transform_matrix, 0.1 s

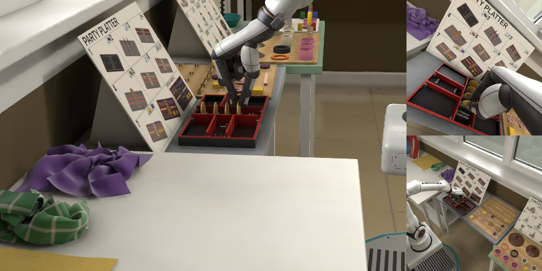R 523 137 793, -2 -1 -100, 100 -1 -2, 0, tips 21 53 177, 24 72 178, 9 64 89, -14 61 80, -31 59 72. Base. Camera 169 1582 1266, 27 -89 -35, -96 -28 -4
matrix: 0.013 1.000 -0.016 0.523 1.000 -0.013 -0.010 0.137 -0.010 -0.016 -1.000 0.793; gripper: 0.000; thumb: 0.021 0.053 0.177; index: 0.024 0.072 0.178; middle: 0.009 0.064 0.089; ring: -0.014 0.061 0.080; little: -0.031 0.059 0.072
base: 0.000 0.000 0.000

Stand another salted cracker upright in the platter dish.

matrix: 0.013 1.000 -0.015 0.523 1.000 -0.013 -0.009 0.137 -0.009 -0.014 -1.000 0.788; thumb: 0.024 0.068 0.172; index: 0.025 0.066 0.176; ring: -0.014 0.060 0.079
